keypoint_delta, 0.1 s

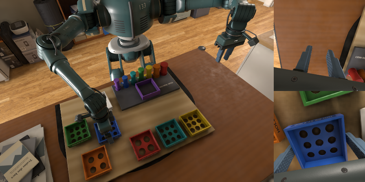R -168 649 310, 0 100 0, -39 0 92, 110. L 375 487 580, 1 100 0, -95 1 -30, 33. Base. Camera 683, -4 77 63, 100 5 0

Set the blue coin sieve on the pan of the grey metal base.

R500500500485500537515500463 B500500500
